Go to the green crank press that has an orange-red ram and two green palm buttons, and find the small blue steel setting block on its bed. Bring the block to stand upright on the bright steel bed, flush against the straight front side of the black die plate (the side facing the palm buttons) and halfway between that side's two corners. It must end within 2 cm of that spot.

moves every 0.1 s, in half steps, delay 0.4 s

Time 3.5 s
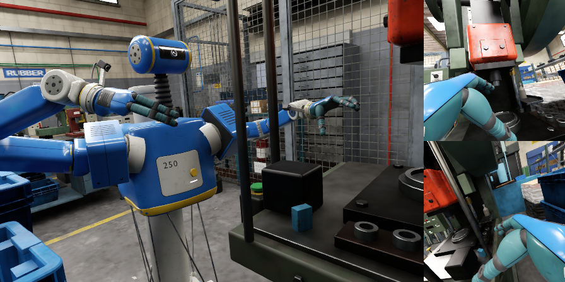C509 R471508392579549538544498410096t515488623i521606624m504606625e347518406 L593526446494552415441567545096t515512623i521394624m504394625e555547573

B497531423
B497530424
B498530426
B498528430
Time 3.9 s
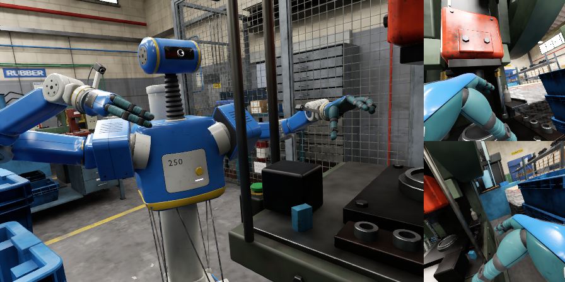C509 R459508397585549520524498403096t515488623i521606624m504606625e341518435 L591526424476552418451567557096t515512623i521394624m504394625e578547556

B498526436
B498522444
B498519453
B498515463
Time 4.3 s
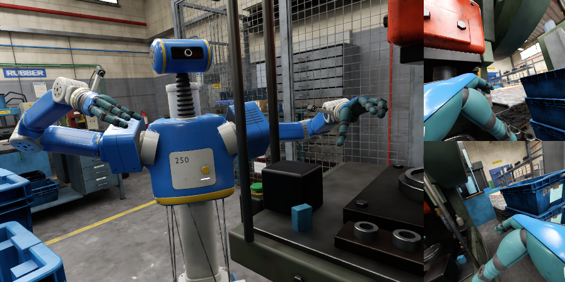C509 R448508406587549498499498400096t515488623i521606624m504606625e343518477 L582526399456552427467567567096t515512623i521394624m504394625e605547527

B499510474
B500505486
hold
hold
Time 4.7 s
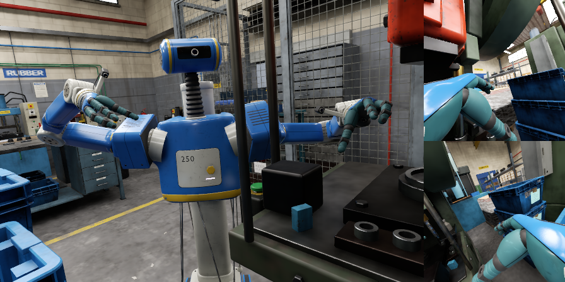C509 R443508412586549486485498401096t515488623i521606624m504606625e348518495 L575526386446552434477566571096t515512623i521394624m504394625e614547512

hold
hold
hold
hold
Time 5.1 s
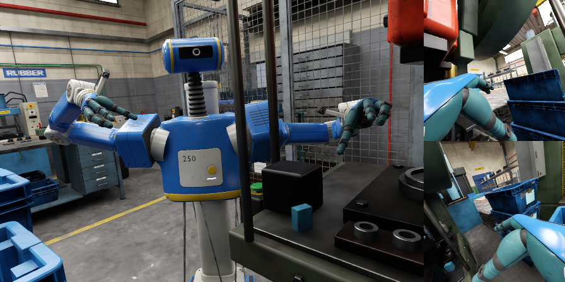C509 R441508413586549483482498402096t515488623i521606624m504606625e351518502 L572526383444552436479566572096t515512623i521394624m504394625e617547505

hold
hold
L497498503507500496500t500490501i500510501m500511500
L497500503514500491500t500489501i500512501m500512500
